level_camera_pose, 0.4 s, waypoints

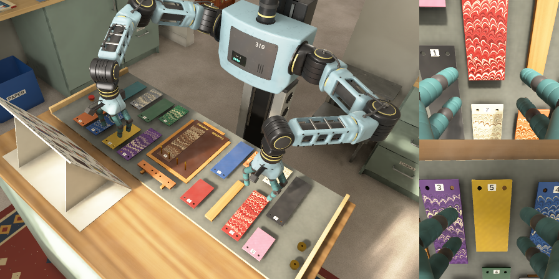R -269 778 811, 0 100 0, -78 0 62, 63, tips 19 -40 131, 19 40 131, -19 40 131, -19 -40 131. L 205 778 582, 0 100 0, -78 -1 62, 63, tips 19 40 131, 19 -40 131, -19 -40 131, -19 40 131. Base. Camera 862, 5 71 70, 100 -6 0
R433694453500600500422500562063t500500500i500500500m500500500r500500500 L551695396500600500422499562063t500500500i500500500m500500500r500500500 B500500500

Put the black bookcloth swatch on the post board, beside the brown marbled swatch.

R433694453500600500422500562064 L568701385500600500422500562063
